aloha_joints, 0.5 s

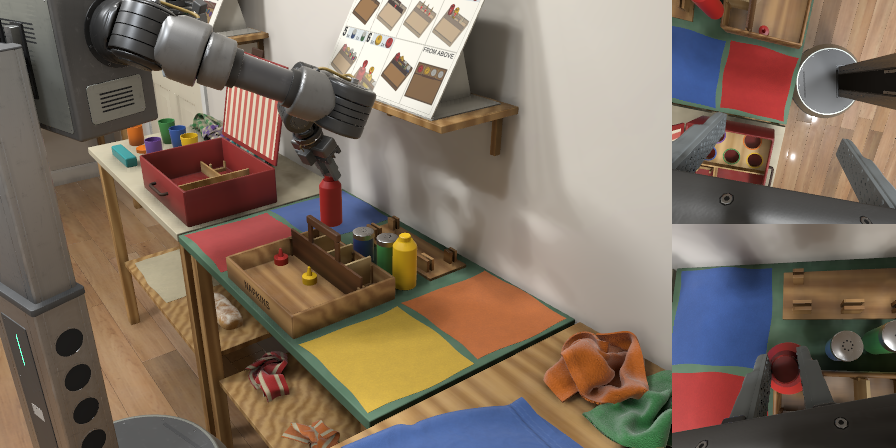R joints 58 42 -75 110 -74 -52 148, 543 -264 216, 50 -3 -86, -7 -100 0, 26. L joints 128 8 -110 124 -46 22 -78, 371 16 474, -6 -17 -98, -95 30 0, 110. Torso joints 921. Base. Camera -640 -1296 842, 68 59 -44, 64 -77 -3
[2.242, 0.148, -1.928, 2.165, -0.804, 0.387, -1.355, 1.00, 1.008, 0.724, -1.306, 1.912, -1.292, -0.906, 2.584, 0.24, 0.921, 0.000, 0.000, 0.000]

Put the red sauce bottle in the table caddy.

[2.244, 0.148, -1.927, 2.165, -0.804, 0.388, -1.354, 1.00, 1.012, 0.777, -1.405, 2.088, -1.276, -0.942, 2.629, 0.18, 0.920, 0.000, 0.000, 0.000]
